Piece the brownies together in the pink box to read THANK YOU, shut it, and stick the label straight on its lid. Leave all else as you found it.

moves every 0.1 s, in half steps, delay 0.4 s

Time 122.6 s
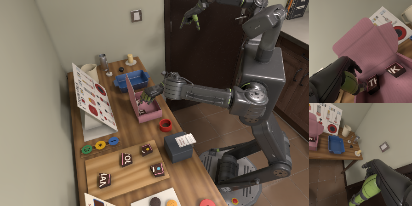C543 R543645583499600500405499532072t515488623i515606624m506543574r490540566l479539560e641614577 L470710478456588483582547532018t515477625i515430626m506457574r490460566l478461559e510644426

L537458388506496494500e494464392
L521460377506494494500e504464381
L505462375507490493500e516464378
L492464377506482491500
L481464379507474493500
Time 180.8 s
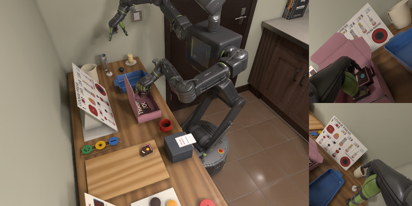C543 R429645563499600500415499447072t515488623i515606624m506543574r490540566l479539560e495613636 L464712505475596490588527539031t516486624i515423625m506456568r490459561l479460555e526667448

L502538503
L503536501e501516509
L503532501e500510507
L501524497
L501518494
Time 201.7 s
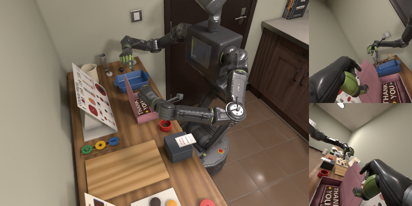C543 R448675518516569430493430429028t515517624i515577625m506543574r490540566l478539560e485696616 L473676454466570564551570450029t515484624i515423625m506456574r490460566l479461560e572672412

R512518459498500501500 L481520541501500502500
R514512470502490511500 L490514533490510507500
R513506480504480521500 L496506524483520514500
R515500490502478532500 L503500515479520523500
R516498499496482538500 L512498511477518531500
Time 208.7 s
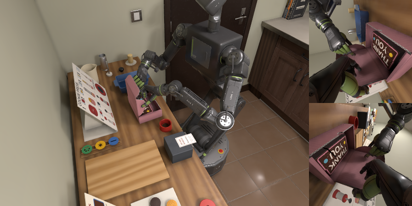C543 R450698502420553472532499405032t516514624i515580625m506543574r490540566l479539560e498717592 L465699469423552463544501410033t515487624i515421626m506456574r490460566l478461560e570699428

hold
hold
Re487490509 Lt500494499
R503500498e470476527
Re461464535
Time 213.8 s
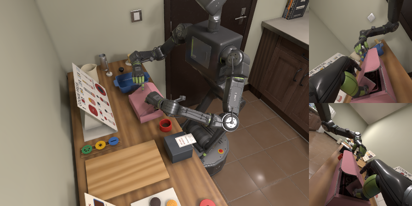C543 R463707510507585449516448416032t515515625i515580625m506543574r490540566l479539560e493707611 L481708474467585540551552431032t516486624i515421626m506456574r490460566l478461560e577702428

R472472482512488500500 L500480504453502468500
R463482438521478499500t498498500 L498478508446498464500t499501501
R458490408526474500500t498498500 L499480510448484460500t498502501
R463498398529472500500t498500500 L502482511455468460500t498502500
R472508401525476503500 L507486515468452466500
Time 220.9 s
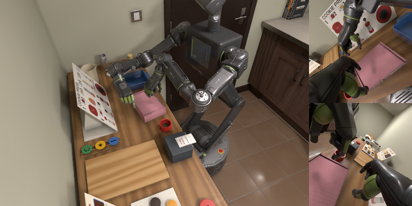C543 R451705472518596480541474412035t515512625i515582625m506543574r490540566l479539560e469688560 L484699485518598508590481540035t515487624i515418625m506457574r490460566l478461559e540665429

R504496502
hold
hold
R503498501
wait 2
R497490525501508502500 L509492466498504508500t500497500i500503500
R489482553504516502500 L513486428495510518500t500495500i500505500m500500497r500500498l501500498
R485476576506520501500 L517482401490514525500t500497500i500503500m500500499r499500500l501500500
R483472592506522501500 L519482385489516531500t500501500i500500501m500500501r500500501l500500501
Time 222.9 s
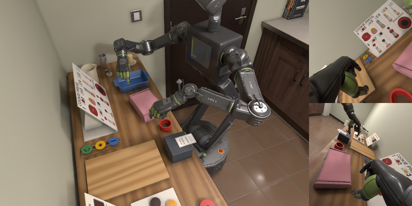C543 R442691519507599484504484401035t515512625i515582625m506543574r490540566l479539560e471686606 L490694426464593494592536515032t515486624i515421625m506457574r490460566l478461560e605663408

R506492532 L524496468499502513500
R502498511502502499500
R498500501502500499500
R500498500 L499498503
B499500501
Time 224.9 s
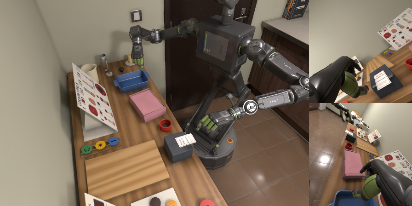C543 R463686537507599491499491400035t515512625i515582625m506543574r490540566l479539560e486679624 L542693409442579481575561525032t515486624i515421625m506457574r490460566l478461560e662659439

hold
hold
L500512507499500506500t500496500i500504500
L498526516496500512500t500495500i500505500
L496532517494498513500t500495500i500505500
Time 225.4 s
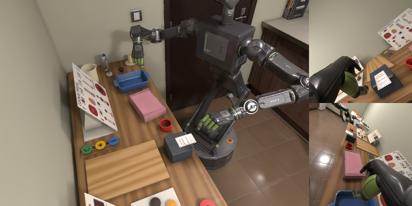C543 R464686538506599490499490400035t515512625i515582625m506543574r490540566l479539560e486679624 L543692410442579481575561525032t515486624i515421625m506457574r490460566l478461560e663659440

L495534515494498513500t500496500i500505500
L493544519494498516500t500496500i500505500
L495552522493498519500i500505500
L497556521492496522500t500497500i500505500
L486550516493498519500t500497500i500505500
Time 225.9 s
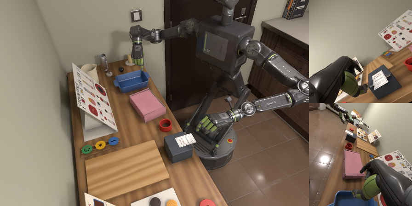C543 R464686538506599490499490400035t515512625i515582625m506543574r490540566l479539560e486679624 L542698412436574479570568523025t515481624i515426625m506457574r490460566l478461560e663673443

L476544511495498515500t500496500i500505500
L471528502497498509500t500496500i500505500
L471514495t500496500i500505500
L482502495t499496500i500505500
Lt500496500i501505500
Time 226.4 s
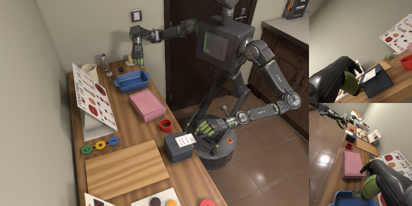C543 R464686538506599490499490400035t515512625i515582625m506543574r490540566l479539560e486679624 L538711416424560474557580520017t515476624i515433625m506457574r490460566l478461560e658702460

Lt500496500i501505500
Lt500496500i501505500
Lt500496500i500505500
L500498500t500496500i500506500
Lt500496500
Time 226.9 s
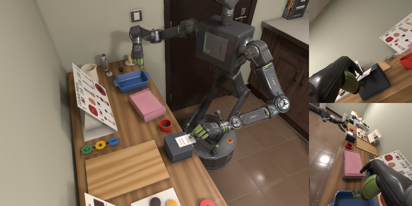C543 R464686538506599490499490400035t515512625i515582625m506543574r490540566l479539560e486679624 L533714416423558472554582519007t515470624i516441626m506457574r490460566l478461560e653705460

Lt500496500i501504499
Lt500499500
Lt500495498i501507497m500500499r500500499l501500499
Lt501491497i502512496m500500497r500500497l501500497
Lt501489496i502513495
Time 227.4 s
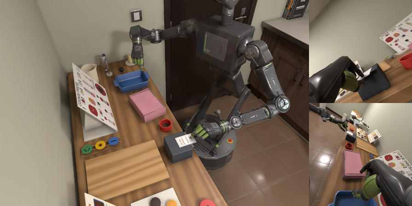C543 R464686538506599490499490400035t515512625i515582625m506543574r490540566l479539560e486679624 L533714416423558472554582520000t515466625i516447626m506457574r490460566l478461560e653705460

Lm500500497r500500497l501500497
Lm500500497r500500497l501500498
Lm500500497r500500497l500500498
Lm500500497r500500497l500500498
L501492502m500500497r500500497l500500498
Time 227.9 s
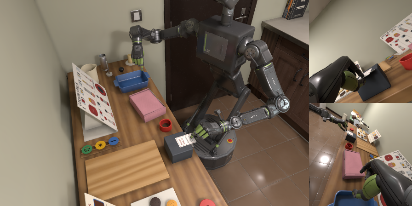C543 R464686538506599490499490400035t515512625i515582625m506543574r490540566l479539560e486679624 L533714416423557472554582519000t515463624i517449625m506456572r490460563l479461557e653705460

L500480500
L500474500m500500497r500499498l500499498
L500470500
L501466502
L501462502t501493498m500499498r499499499l500499499
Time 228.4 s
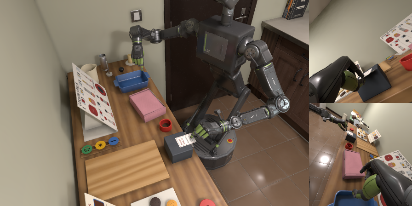C543 R464686538506599490499490400035t515512625i515582625m506543574r490540566l479539560e486679624 L533712416423557472554582520000t515462623i517449625m506456567r491460559l479461554e653704459

L501460502
L503456501
L506452501r500499499l500499499
L507456503e512464478
L504470502
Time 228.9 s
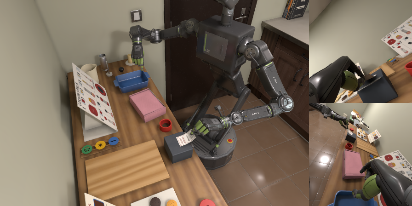C543 R464686538506599490499490400035t515512625i515582625m506543574r490540566l479539560e486679624 L532704416423558472554582520000t515461623i517451625m506456564r490459557l479459552e655699454

hold
hold
hold
L484464515500498500500
L462430537502496499500
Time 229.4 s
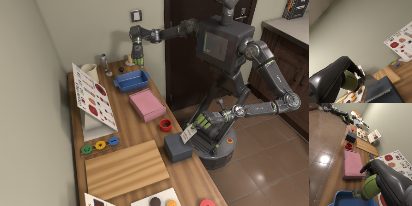C543 R464686538506599490499490400035t515512625i515582625m506543574r490540566l479539560e486679624 L533695416423558472554582520000t515461623i517451625m506455563r490458556l478458551e657692450

L441426564503494498500
L430442588504492495500
L425460605504492495500
L424478611504492495500e376548506
L425492613505490497500e366554525
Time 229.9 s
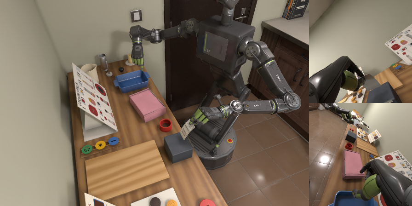C543 R464686538506599490499491400035t515512625i515582625m506543574r490540566l479539560e486679624 L527685421424558471554581522000t515461623i517451625m506455563r490458556l478458551e650688444

L426500614503490498500e364556547
L428512613503490501500e373556568
L428520610501490502500e385550584
L430528609500490504500e400544593
L432534608502492506500e415534597
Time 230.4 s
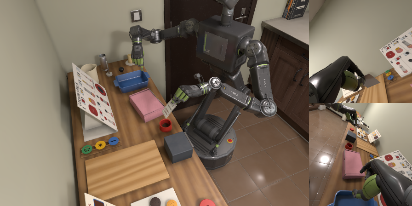C543 R464686538506599490499491400035t515512625i515582625m506543574r490540566l479539560e486679624 L506679450429562468555578530000t515461623i517451625m506455563r490458556l478458551e616701449

L431546604501490509500e431528599
L433554596499490510500e443520596
L446560571501492509500e455504563
L462558544502494506500e464486521
L480534517e477484501
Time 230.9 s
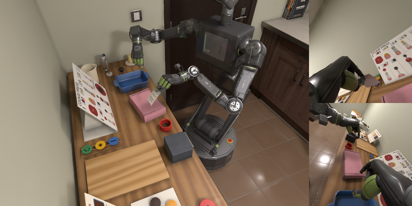C543 R464686538506599490499490400035t515512625i515582625m506543574r490540566l479539560e486679624 L486686480430560462549579536000t515461623i517451625m506455563r490458556l478458551e589712475

Le489492498
L503498498500500500500
hold
L503500501
L504516502496496505500e498498497
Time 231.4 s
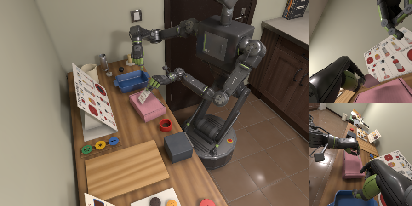C543 R464686538506599490499490400035t515512625i515582625m506543574r490540566l479539560e486679624 L474699494429557458542582539000t515461623i517451625m506455563r490458556l478458551e582711482

L505530504494494509500e496494493
L507528503495496508500t503493498i502509497r500499500e496494491
L507520503498500504500e499494491
L510520505498500504500e500496493
L513518506498500504500e501498494
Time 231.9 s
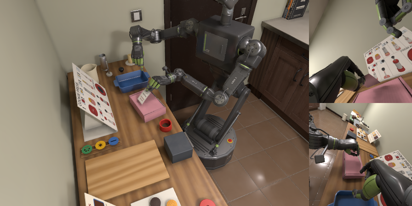C543 R464686538506599490499490400035t515512625i515582625m506543574r490540566l479539560e486679624 L475702494429554455540584538000t515461623i517451625m506455563r490458556l478458551e581711482

L513518506498500504500e503502498
L513520506498500504500
L512522504497500507500
L509522503
L509520503498500504500
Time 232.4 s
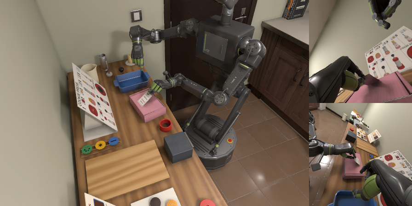C543 R464686538506599490499490400035t515512625i515582625m506543574r490540566l479539560e486679624 L476708496427550453536586536000t517462623i518451625m506455563r490457556l478458551e582710480

L508518502496500505500
L506512501
hold
hold
hold
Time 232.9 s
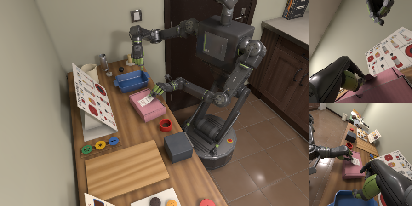C543 R464686538506599490499490400035t515512625i515582625m506543574r490540566l479539560e486679624 L478714497424545452532589534000t517462623i518451625m506455563r490457556l478458551e584712481

L501494497506502491500t501496499i500504499
L497490495512502478500t499500500i500499500
L493486493520504465500t500502500i500498501e489488490
L489486490526506455500t500504500i500496501e480480487
L488488489529508448500t500511500i499484501m500501503r500501502l500501501e466472488
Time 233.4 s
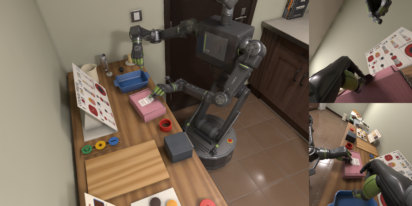C543 R464686538506599490499490400035t515512625i515582625m506543574r490540566l479539560e486679624 L479716497424545452532589533000t517462623i518451625m506455563r490457556l478458551e584712481

L486492490532508446500t499514500i497481500m500500506r500503503l501503503e450450475
L486496493532508443500t498514501i497485500m500500506r500502506l500501504e438424464
L487500494531508444500t499510501i499496500m500499504l500501503e436410463
L492502498530508447500i499501500m500500502r500500503l501501505e442408469
L494502499529508448500t500503500m500500502r500500502e448410479
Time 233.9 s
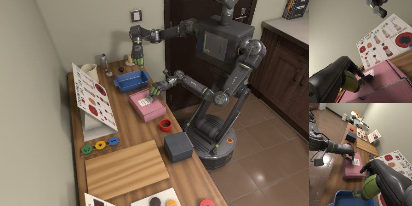C543 R464686538506599490499490400035t515512625i515582625m506543574r490540566l479539560e486679624 L476714495447579469564561548004t516469623i518443626m506456565r490458557l478459551e577705476

L497500499527506454500t500501500m500500502r500500502l501500504e454418492
L497500499524504460500t499500500m500500502r500500502l500500502e463430502
L500502500518504469500t500499500i500501500m500500502r500500502e471444507
L500500500515504479500t500498500r500500502e478458507
L503502501509502487500t500495500m500501502
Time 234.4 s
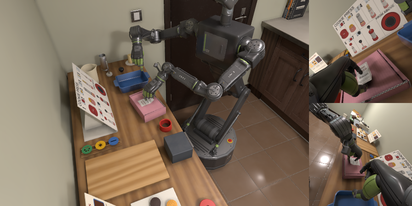C543 R464686538507599490499490400035t515512625i515582625m506543574r490540566l479539560e486679624 L474716494493600496585508552020t515481624i515435626m506456571r490460563l479461558e563681469

Lt500495500
Lt500495500
Lt500495500
Lt500501500
L509502503t500504500i500498500
